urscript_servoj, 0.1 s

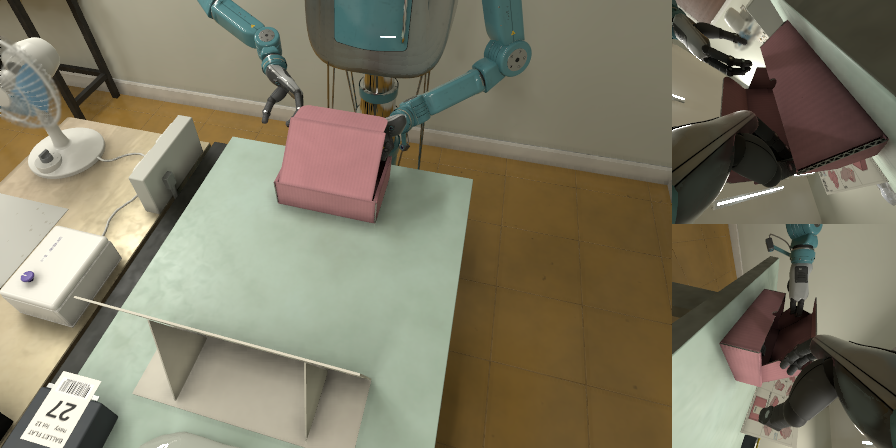R joints 17 60 -65 129 -43 -32 23, 400 -163 123, 86 -8 -50, 18 97 16, 64, tips 15 7 124, 21 86 125, 4 86 125. L joints 2 26 -51 98 -113 -40 52, 441 106 109, 96 28 1, -27 92 -30, 0, tips 13 -38 123, 19 -49 123, 4 -53 125. Torso joints 368. Base. Camera 1235 275 850, -60 -21 -78, -30 95 -3
servoj([0.3008, 1.0509, -1.1292, 2.2489, -0.7437, -0.5668, 0.4057]) # right
rq_move(85) # right
set_thumb([0.015, 0.007, 0.124]) # right
set_index([0.021, 0.086, 0.125]) # right
set_middle([0.004, 0.086, 0.125]) # right
servoj([0.0299, 0.4494, -0.8850, 1.7119, -1.9737, -0.6923, 0.8989]) # left
rq_move(255) # left
set_thumb([0.013, -0.038, 0.123]) # left
set_index([0.019, -0.049, 0.123]) # left
set_middle([0.004, -0.053, 0.125]) # left
set_torso([0.368])
set_base([0.000, 0.000, 0.0000])

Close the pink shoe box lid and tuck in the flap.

servoj([0.6406, 1.1784, -1.2770, 2.2655, -0.1999, -0.4597, 0.2216]) # right
rq_move(84) # right
set_index([0.021, 0.087, 0.125]) # right
servoj([0.0308, 0.4478, -0.8848, 1.7095, -1.9733, -0.6941, 0.9015]) # left
set_thumb([0.017, -0.060, 0.113]) # left
set_index([0.020, -0.036, 0.117]) # left
set_middle([0.005, -0.042, 0.119]) # left
set_base([0.000, 0.000, -0.0001])
